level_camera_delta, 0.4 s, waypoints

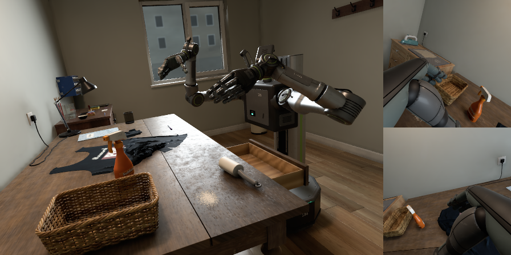R -102 14 1259, 1 64 -77, -100 -4 -4, 114, tips 18 -13 147, 25 124 148, 5 125 149, -15 125 145, -33 123 122. L 73 105 840, -85 52 11, 24 19 95, 114, tips 18 13 147, 25 -124 148, 5 -125 149, -15 -125 145, -33 -123 122. Camera 1172, -3 26 97, 99 12 0

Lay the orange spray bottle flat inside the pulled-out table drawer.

R501500501500500500500 L403551477508502499500
